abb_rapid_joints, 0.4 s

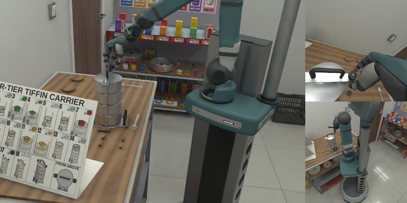R joints 70 -5 131 15 22, 235 -411 1149, 23 0 -97, 4 -100 1, 19, tips 14 23 124, 15 71 126, 7 43 72. Torso joints 701. Base. Camera 1176 459 1620, -74 -51 -45, -59 80 6
MoveAbsJ [70.4,-4.9,130.8,14.7,21.6], vmax, fine, tool0;
g_MoveTo 19.3;
Set_thumb [14.2,22.7,124.1];
Set_index [14.8,70.8,125.6];
Set_middle [6.7,43.2,72.3];
Set_torso [700.6];
Set_base [0.0,0.0,0.0];

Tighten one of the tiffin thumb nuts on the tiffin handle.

MoveAbsJ [66.9,-3.9,128.2,16.7,-19.5], vmax, fine, tool0;
g_MoveTo 12.6;
Set_thumb [14.5,27.2,124.1];
Set_index [14.7,64.8,125.6];
Set_middle [5.7,43.3,73.8];
